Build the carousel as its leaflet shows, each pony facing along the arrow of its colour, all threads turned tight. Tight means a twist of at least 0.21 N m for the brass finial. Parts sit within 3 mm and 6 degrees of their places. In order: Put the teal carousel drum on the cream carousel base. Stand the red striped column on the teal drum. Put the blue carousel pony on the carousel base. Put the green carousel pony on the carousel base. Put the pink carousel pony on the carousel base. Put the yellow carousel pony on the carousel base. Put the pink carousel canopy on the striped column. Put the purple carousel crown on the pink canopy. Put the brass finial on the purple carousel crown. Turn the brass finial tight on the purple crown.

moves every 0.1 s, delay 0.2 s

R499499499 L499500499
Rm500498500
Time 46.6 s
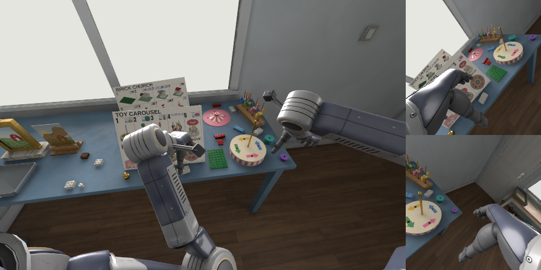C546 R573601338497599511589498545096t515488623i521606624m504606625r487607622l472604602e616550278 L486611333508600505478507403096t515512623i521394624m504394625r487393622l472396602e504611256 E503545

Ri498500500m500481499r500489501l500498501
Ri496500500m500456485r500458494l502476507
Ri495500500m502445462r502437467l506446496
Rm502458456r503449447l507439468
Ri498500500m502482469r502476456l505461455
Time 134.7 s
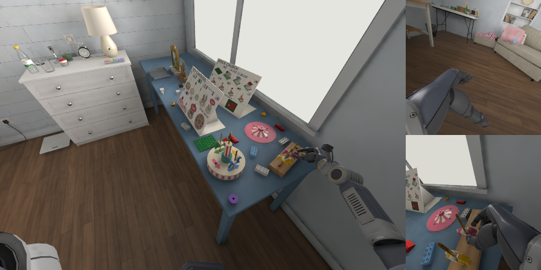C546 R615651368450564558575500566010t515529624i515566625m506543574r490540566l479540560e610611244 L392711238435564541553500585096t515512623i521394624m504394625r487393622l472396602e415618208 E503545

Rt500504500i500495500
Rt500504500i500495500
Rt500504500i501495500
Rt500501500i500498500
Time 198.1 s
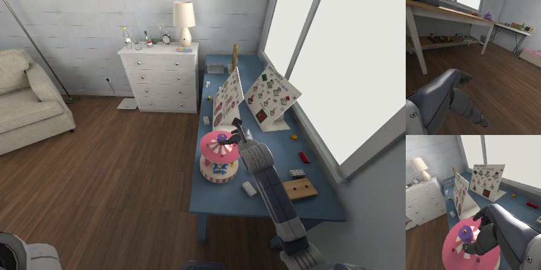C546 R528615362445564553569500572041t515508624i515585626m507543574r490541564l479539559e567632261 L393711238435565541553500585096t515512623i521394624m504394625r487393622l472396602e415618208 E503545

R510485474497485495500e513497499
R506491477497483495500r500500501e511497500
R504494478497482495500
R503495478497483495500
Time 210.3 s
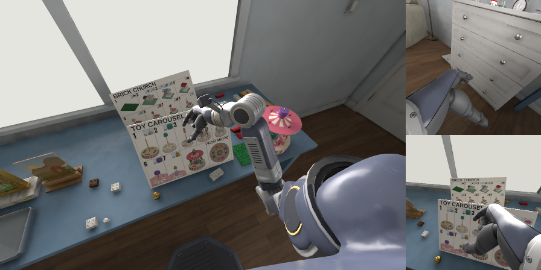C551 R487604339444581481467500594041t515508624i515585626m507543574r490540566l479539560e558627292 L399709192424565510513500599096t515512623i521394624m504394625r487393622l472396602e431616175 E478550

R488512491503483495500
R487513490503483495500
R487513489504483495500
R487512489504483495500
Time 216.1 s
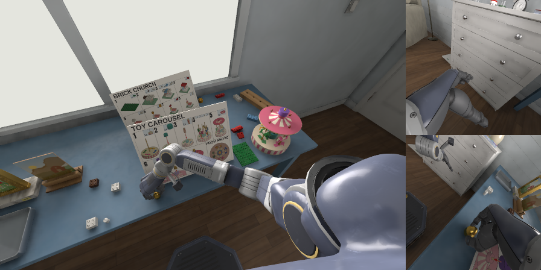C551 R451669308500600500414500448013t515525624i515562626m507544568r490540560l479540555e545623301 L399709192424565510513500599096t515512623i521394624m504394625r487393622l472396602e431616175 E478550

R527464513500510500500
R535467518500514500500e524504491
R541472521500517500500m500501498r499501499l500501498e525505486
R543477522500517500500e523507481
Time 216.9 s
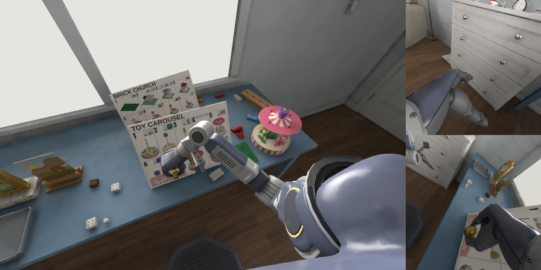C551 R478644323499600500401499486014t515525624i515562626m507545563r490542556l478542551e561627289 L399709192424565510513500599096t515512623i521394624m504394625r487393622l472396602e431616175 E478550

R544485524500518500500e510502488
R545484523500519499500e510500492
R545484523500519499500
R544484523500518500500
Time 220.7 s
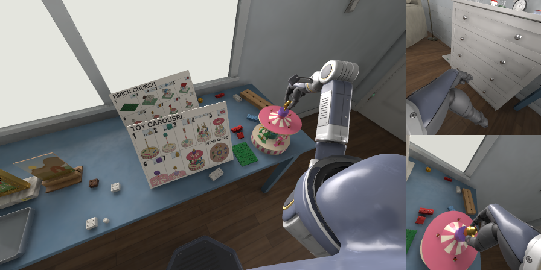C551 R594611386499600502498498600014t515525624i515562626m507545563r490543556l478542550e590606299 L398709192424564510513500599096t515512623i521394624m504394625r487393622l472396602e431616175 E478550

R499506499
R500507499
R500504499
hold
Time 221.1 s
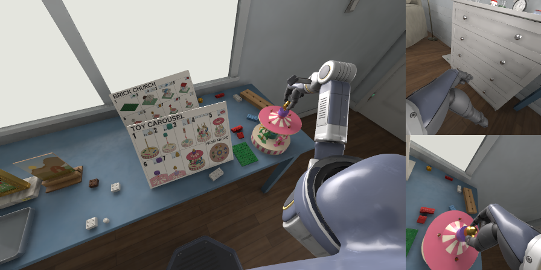C551 R594613386499600501498499600014t515525624i515562626m507545563r490543556l478542550e590607298 L398709192424564510513500599096t515512623i521394624m504394625r487393622l472396602e431616175 E478550

hold
R500499499
hold
Rt500508499i501493498m500500501r500500501l500500501
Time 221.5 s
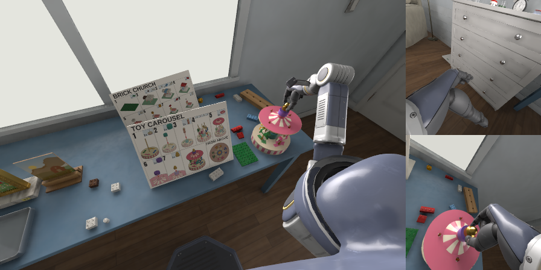C551 R594614386499600501498499600014t515525624i515562626m507545563r490543556l478542550e590608298 L398709192424564510513500599096t515512623i521394624m504394625r487393622l472396602e431616175 E478550

Rt500496500i500504500m500500502r500499502l500499502
Rt498496500i502505500m500500503
Rt493497500i507503500m500500503r500499502l501499502
Rt487502500i513498500r500500502
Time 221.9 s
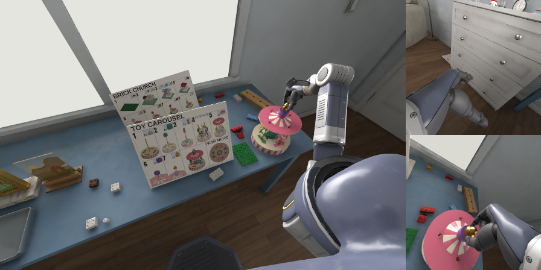C551 R594614386499600501498499600017t516522625i515564625m507545564r490543557l478541552e590608298 L398709192424564510513500599096t515512623i521394624m504394625r487393622l472396602e431616175 E478550

Rt484507500i514493500m500500502l501500502
Rt489509500i509492500r500500502
Rt499510500i501490499m500500502
Rt508513499i494487497
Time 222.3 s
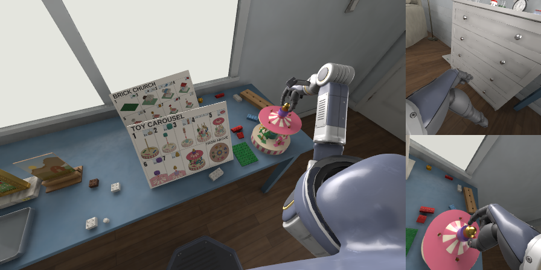C551 R594614387499600501498499600016t503523625i528563626m507545567r490542559l479540553e589608298 L398709192424564510513500599096t515512623i521394624m504394625r487393622l472396602e431616175 E478550

Rt512515498i491485495
Rt513509499i493489496l500500501
Rt513509499i493489495r500500501
Rt513509499m500500501
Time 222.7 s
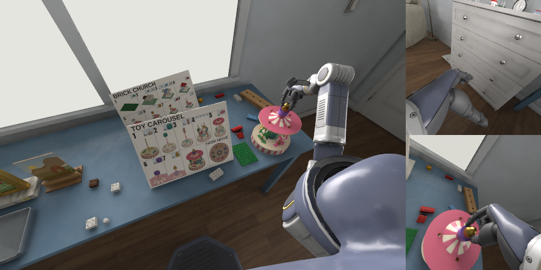C551 R594614386499600501498499600004t501531625i529556626m507545569r490542560l479541555e589608298 L398709192424564510513500599096t515512623i521394624m504394625r487393622l472396602e431616175 E478550

Rt514510498i493489495
Rt514512497i493488494
Rt514513496i493488494
Rt513514496i494487494
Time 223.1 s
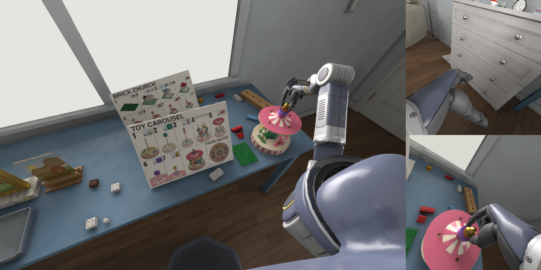C551 R594614387499600501498499600008t504528625i527558626m507545569r490542561l478541555e589608298 L398709192424564510513500599096t515512623i521394624m504394625r487393622l472396602e431616175 E478550

Rt512516496
Ri497485495
Rt504499500i497502500
Rt502496499i498504500
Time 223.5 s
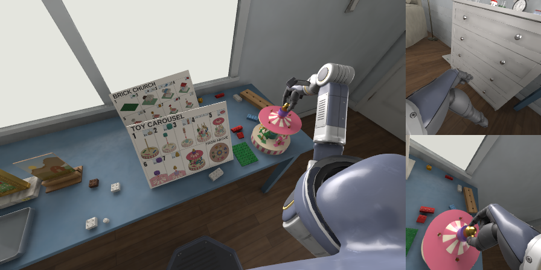C551 R594614386499600501498499600013t512524625i518561626m507545570r490542561l478541555e589608298 L398709192424564510513500599096t515512623i521394624m504394625r487393622l472396602e431616175 E478550

Rt501496499i501505500
Rt496498500i505503500
Rt489501500i510499500
Rt485506500i514494500
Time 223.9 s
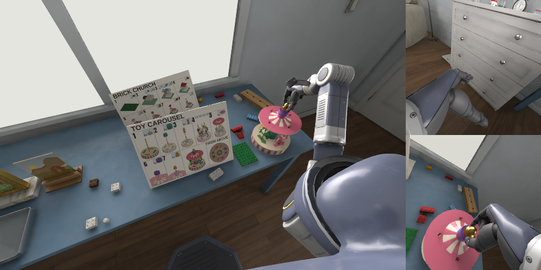C551 R594614386499600501498499600018t515521624i515565626m507545570r490542561l478541555e590608298 L398709192424564510513500599096t515512623i521394624m504394625r487393622l472396602e431616175 E478550

Rt486508500i512493500
Rt495509500i505492499
Rt505512499i497488497
Rt512515498i492485495
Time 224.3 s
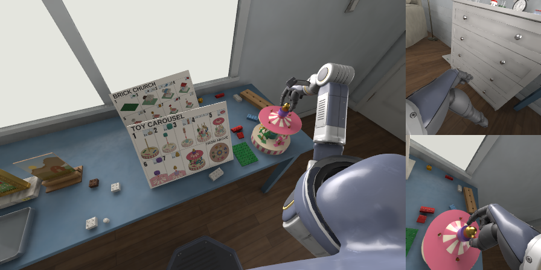C551 R594614386499600501498499600012t499526625i531560626m507545570r490542561l478541555e589608298 L398709192424564510513500599096t515512623i521394624m504394625r487393622l472396602e431616175 E478550

Rt514510499
Ri493489496
Ri492489496
Rt513510498i492488495
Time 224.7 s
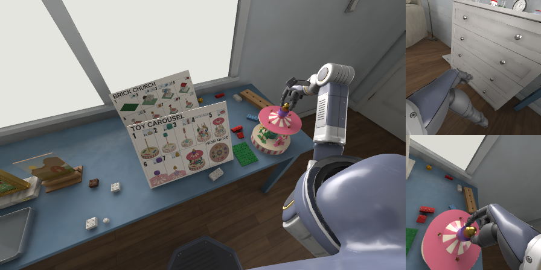C551 R594614386499600501498499600005t502530625i530556625m507545570r490542561l478541555e589608298 L398709192424564510513500599096t515512623i521394624m504394625r487393622l472396602e431616175 E478550

Rt513511497i492488494
Rt514513496i493488494
Rt514514496
Rt513516496i495486495
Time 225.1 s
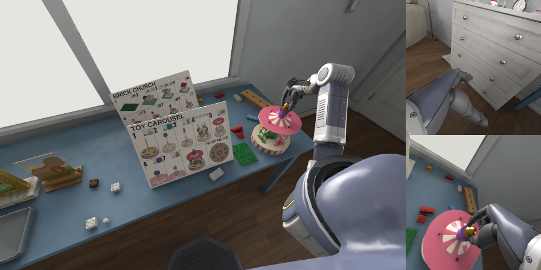C551 R594614387499600501498499600010t505526625i524559626m507545570r490542561l478541555e590608298 L398709192424564510513500599096t515512623i521394624m504394625r487393622l472396602e431616175 E478550

Rt512517496
Rt505500500i495501500
Rt503498500i498503500
Rt501496499i499505499
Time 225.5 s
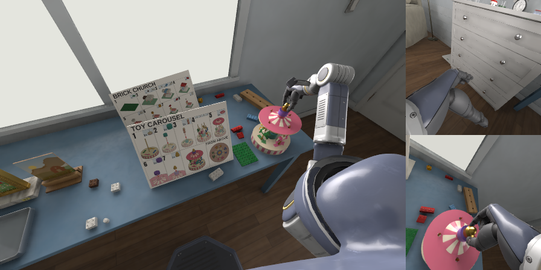C551 R594614386499600501498499600014t514524625i516562626m507545570r490542561l478541555e589608298 L398709192424564510513500599096t515512623i521394624m504394625r487393622l472396602e431616175 E478550

Rt498497499i503503499
Rt492500500i509501500
Rt486504500i513496500
Rt485508500i514493500
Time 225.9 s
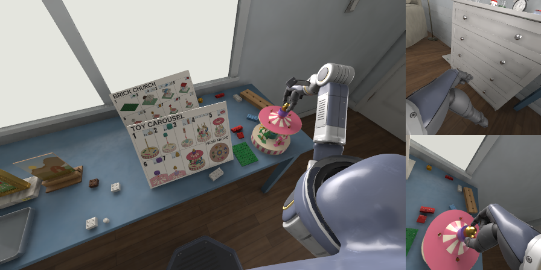C551 R594614386499600501498499600020t514520624i517566625m507545570r490542561l478541555e590608298 L398709192424564510513500599096t515512623i521394624m504394625r487393622l472396602e431616175 E478550

Rt491509500i508492500
Rt501511500i500490499
Rt509514499i493486496
Rt512514498i491485495
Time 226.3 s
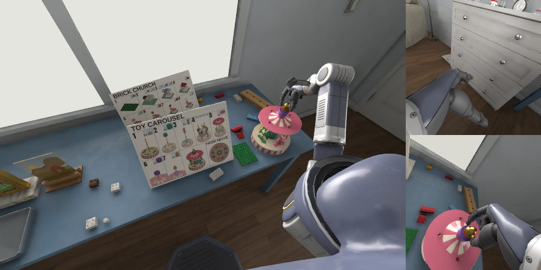C551 R594614386499600501498499600009t498528625i532559626m507545570r490542561l478541555e590608298 L398709192424564510513500599096t515512623i521394624m504394625r487393622l472396602e431616175 E478550

Rt513509499i492488496
Rt513509499
Rt514510499i493489495
Rt514511497i493488494
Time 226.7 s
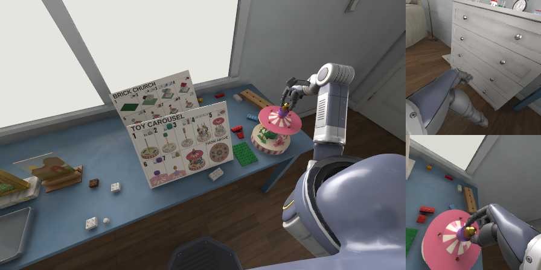C551 R594614386499600501498499600005t501530625i529556626m507545570r490542561l478541555e589608298 L398709192424564510513500599096t515512623i521394624m504394625r487393622l472396602e431616175 E478550

Rt514512497i493488494
Rt514514496i493487494
Rt514515496
Ri496486495
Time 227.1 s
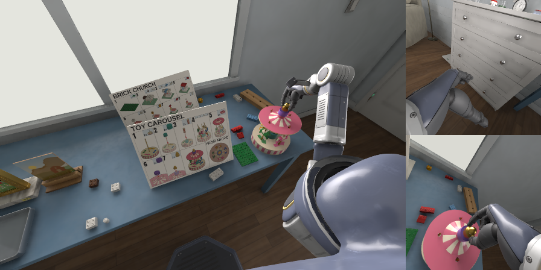C551 R594614387499600501498499600012t506525625i523560626m507545570r490542561l478541555e589608298 L398709192424564510513500599096t515512623i521394624m504394625r487393622l472396602e431616175 E478550

hold
Rt503500500i498502500
Rt502497500i500504500
Rt500497499i501504499
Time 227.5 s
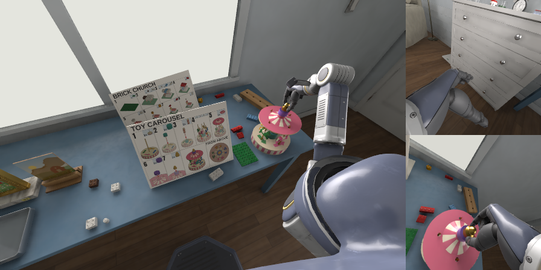C551 R594614386499600501498499600015t515523625i515562626m507545570r490542561l478541555e589608298 L398709192424564510513500599096t515512623i521394624m504394625r487393622l472396602e431616175 E478550

Rt495499499i506502499
Rt488502500i512498500
Rt484506500i514494500
Rt488508500i510492500
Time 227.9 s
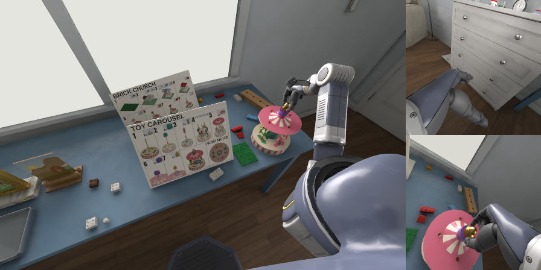C551 R594614386499600501498499600020t512521624i519566625m507545570r490542561l478541555e590608298 L398709192424564510513500599096t515512623i521394624m504394625r487393622l472396602e431616175 E478550

Rt497510500i503491499
Rt507513499i496488497
Rt512515499i492485496
Rt514510499i492488496
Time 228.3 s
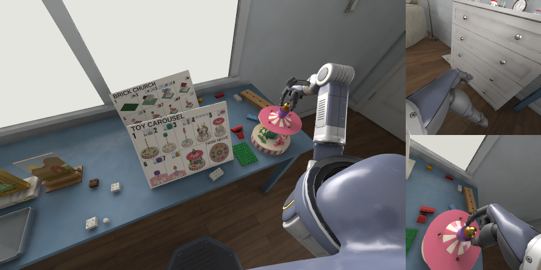C551 R594614386499600501498499600007t499529625i531557625m507545570r490542561l478541555e589608298 L398709192424564510513500599096t515512623i521394624m504394625r487393622l472396602e431616175 E478550

hold
R499500499t514510499i492488495
Rt513512497i492488494
Rt514513497
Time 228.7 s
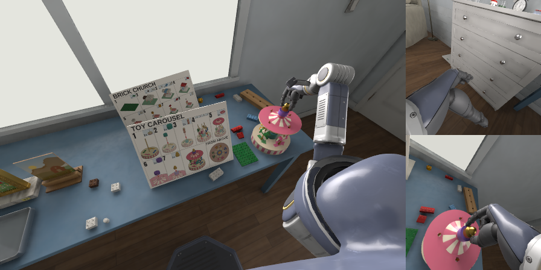C551 R594614387499600501498499600008t502528625i529557626m507545570r490542561l478541555e590608298 L398709192424564510513500599096t515512623i521394624m504394625r487393622l472396602e431616175 E478550

Rt513514496i493487494
Rt513515496
Rt511516495i495485494
Rt510517495
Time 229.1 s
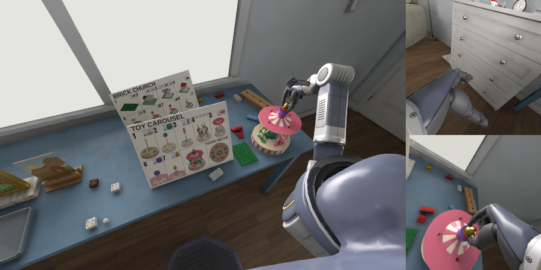C551 R594614387499600501498499600013t509525625i521561626m507545570r490542561l478541555e589608298 L398709192424564510513500599096t515512623i521394624m504394625r487393622l472396602e431616175 E478550

Rt503500500i497501500
Rt501497500i500504500
Rt499496500i500505500
Rt496498500i503503500
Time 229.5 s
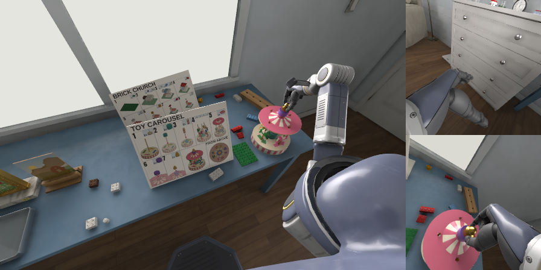C551 R594614386499600501498499600015t516524625i515562626m507545570r490542561l478541555e589608298 L398709192424564510513500599096t515512623i521394624m504394625r487393622l472396602e431616175 E478550

Rt490501500i509500500
Rt485505500i514495500
Rt486508500i514493500
Rt493509499i507492499
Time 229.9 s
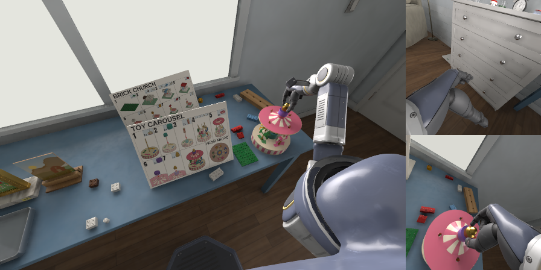C551 R594614386499600501498499600019t509521625i521566626m507545570r490542561l478541555e589608298 L398709192424564510513500599096t515512623i521394624m504394625r487393622l472396602e431616175 E478550

Rt503511499i498489498
Rt510514499i492485496
Rt512514498i492486495
Rt513509500i493489496
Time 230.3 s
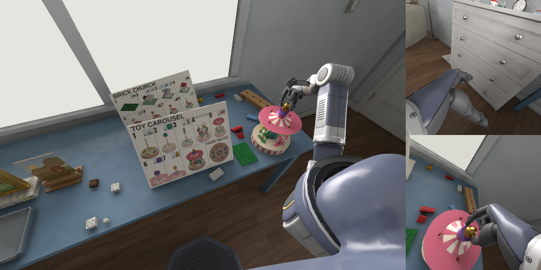C551 R594614386499600501498499600006t499530624i531557625m507545570r490542561l478541555e589608298 L398709192424564510513500599096t515512623i521394624m504394625r487393622l472396602e431616175 E478550

Rt514509499
Rt514509498i492489495
Rt514511497
Rt514512497i493488494
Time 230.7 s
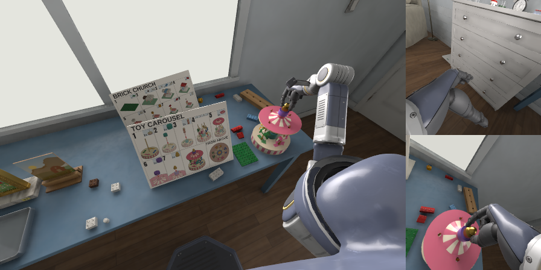C551 R594614387499600501498499600006t503529625i528556626m507545570r490542561l478541555e589608298 L398709192424564510513500599096t515512623i521394624m504394625r487393622l472396602e431616175 E478550

Rt514514496i494488494
Ri494487494
Rt512516496
Ri498485495
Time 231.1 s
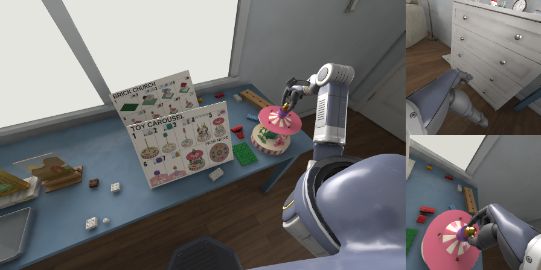C551 R594614387499600501498499600012t510525625i521560626m507545570r490542561l478541555e589608298 L398709192424564510513500599096t515512623i521394624m504394625r487393622l472396602e431616175 E478550

Rt502498499i498503500
Rt501496499i500505500
Rt498496500i502505500
Rt493499500i507502500
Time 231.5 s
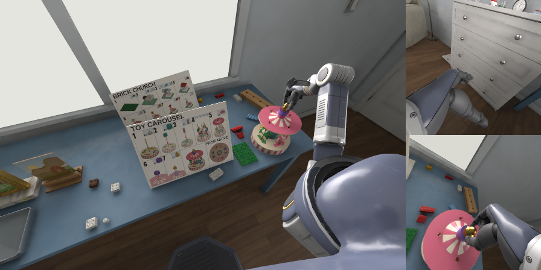C551 R594614386499600501498499600016t515523625i515563626m507545570r490542561l478541555e589608298 L398709192424564510513500599096t515512623i521394624m504394625r487393622l472396602e431616175 E478550

Rt487503500i512497500
Rt485507500i514493500
Rt489508500i509492500
Rt499510500i502491499
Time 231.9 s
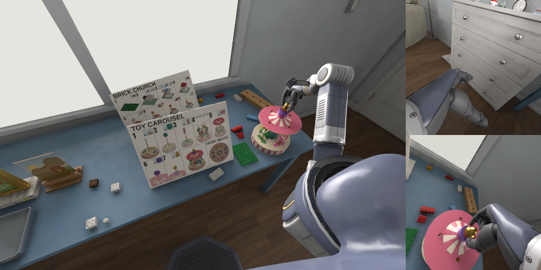C551 R594614386499600501498499600019t509521625i522565626m507545570r490542561l478541555e589608298 L398709192424564510513500599096t515512623i521394624m504394625r487393622l472396602e431616175 E478550

Rt508514499i494487497
Rt512515498i491485495
Rt513510499i493489496
Rt513509499i493489495
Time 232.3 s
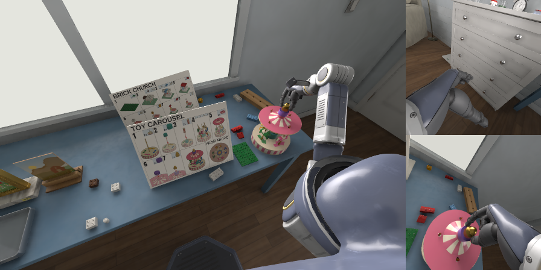C551 R594614386499600501498499600005t501530625i530556626m507545570r490542561l478541555e589608298 L398709192424564510513500599096t515512623i521394624m504394625r487393622l472396602e431616175 E478550

Rt513510499
Rt514511498i493489495
Rt514512497i493488494
Rt514513496i493488494
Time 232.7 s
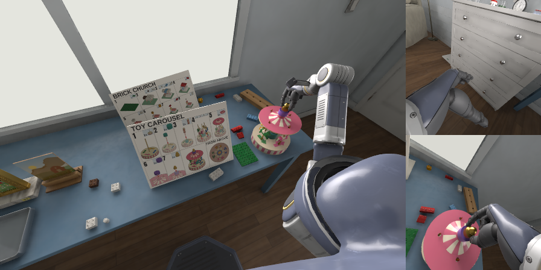C551 R594614386499600501498499600008t503528625i527557626m507545570r490542561l478541555e589608298 L398709192424564510513500599096t515512623i521394624m504394625r487393622l472396602e431616175 E478550

Rt514515496i494487494
hold
Rt511517496i498485495
Rt504500499i497501500
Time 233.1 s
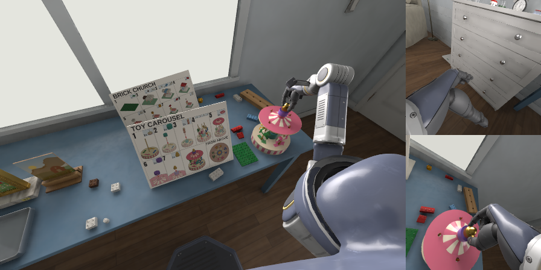C551 R594614386499600501498499600014t511524625i519561626m507545570r490542561l478541555e589608298 L398709192424564510513500599096t515512623i521394624m504394625r487393622l472396602e431616175 E478550

Rt503497499i498504500
Rt500496499i499504499
Rt495498500i504503500
Rt489501500i511499500
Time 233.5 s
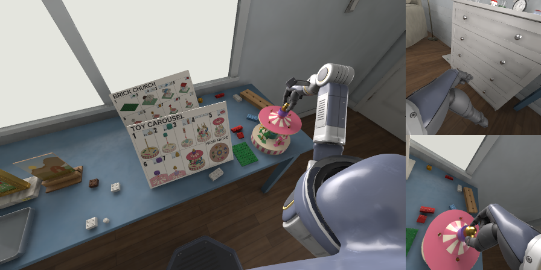C551 R594614386499600501498499600018t515522624i515564626m507545570r490542561l478541555e589608298 L398709192424564510513500599096t515512623i521394624m504394625r487393622l472396602e431616175 E478550

Rt485506500i515495500
Rt487508500i512493500
Rt495509500i505492499
Rt505512500i497488498
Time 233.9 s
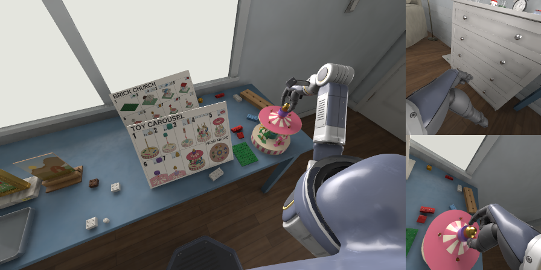C551 R594614386499600501498499600017t505522625i526564626m507545570r490542561l478541555e589608298 L398709192424564510513500599096t515512623i521394624m504394625r487393622l472396602e431616175 E478550

Rt511515499i492485496
Rt514510499i492488496
hold
Ri493489495
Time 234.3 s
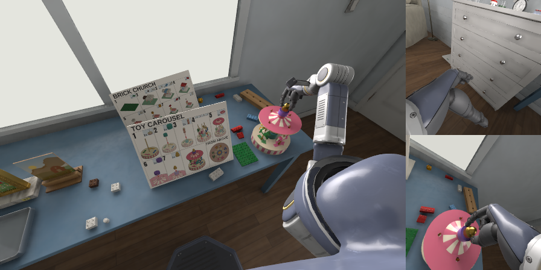C551 R594614387499600501498499600005t501530625i530555626m507545570r490542561l478541555e589608298 L398709192424564510513500599096t515512623i521394624m504394625r487393622l472396602e431616175 E478550

Rt513511498i493489495
Rt514512497i493489494
Rt514513496i492488494
Rt514514496
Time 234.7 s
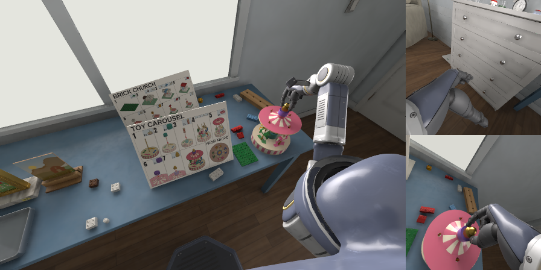C551 R594614387499600501498499600008t503528625i527557626m507545570r490542561l478541555e589608298 L398709192424564510513500599096t515512623i521394624m504394625r487393622l472396602e431616175 E478550

Rt513515496i494486495
Rt511517496
R500499498t505501500i497501500
Rt503498500i499503500
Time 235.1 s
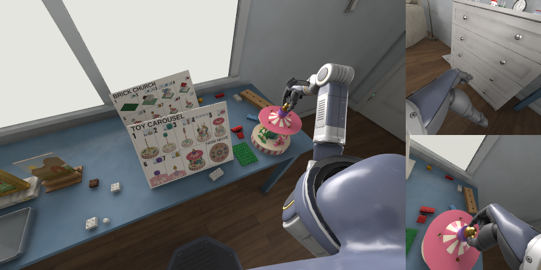C551 R594614387499600501498499600014t510524625i519561626m507545570r490542561l478541555e589608298 L398709192424564510513500599096t515512623i521394624m504394625r487393622l472396602e431616175 E478550

Rt501496500i500505500
Rt498497499i502503499
Rt491500500i508500500
Rt486504500i513496500
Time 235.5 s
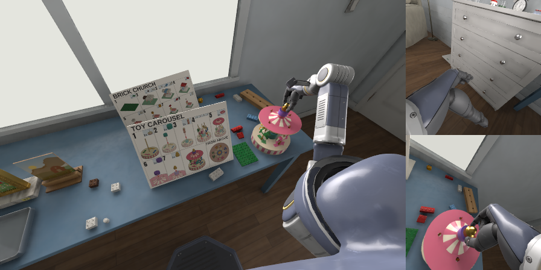C551 R594614386499600501498499600018t515522625i515565626m507545570r490542561l478541555e589608298 L398709192424564510513500599096t515512623i521394624m504394625r487393622l472396602e431616175 E478550

Rt485508500i514493500
Rt491509500i508492500
Rt501511499i500490498
Rt509514499i493486496
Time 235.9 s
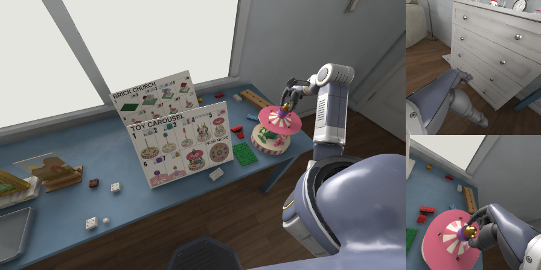C551 R594614386499600501498499600013t500525625i530561626m507545570r490542561l478541555e589608298 L398709192424564510513500599096t515512623i521394624m504394625r487393622l472396602e431616175 E478550

Rt512514498i491485495
Rt514509499i493488496
Ri493488495
Rt514510499
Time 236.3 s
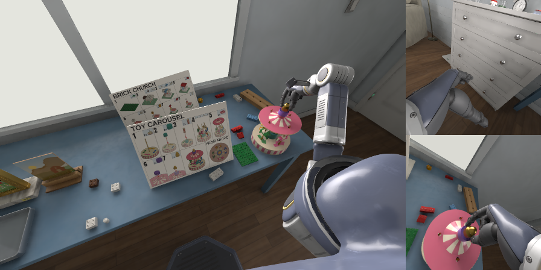C551 R594614386499600501498499600005t501531625i529557626m507545570r490542561l478541555e589608298 L398709192424564510513500599096t515512623i521394624m504394625r487393622l472396602e431616175 E478550

Rt514511497i493488494
Rt514512497i492488494
Rt515513496
Ri493486494
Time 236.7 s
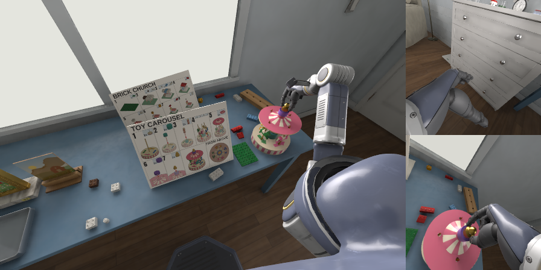C551 R594614386499600501498499600009t504528625i526558626m507545570r490542561l478541555e589608298 L398709192424564510513500599096t515512623i521394624m504394625r487393622l472396602e431616175 E478550

Rt512516496
Rt510517496i498485495
Rt503500500i498502500
Rt501497500i499505500
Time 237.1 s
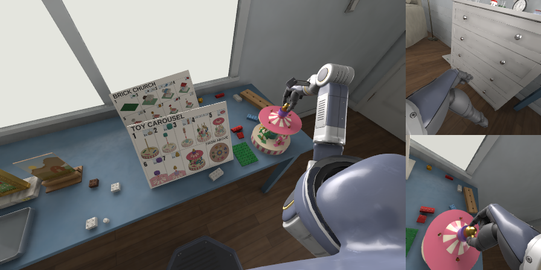C551 R594614386499600501498499600015t513524625i516562626m507545570r490542561l478541555e589608298 L398709192424564510513500599096t515512623i521394624m504394625r487393622l472396602e431616175 E478550

Ri501504500
Rt495498499i506502499
Rt488502500i512498500
Rt484506500i514494500
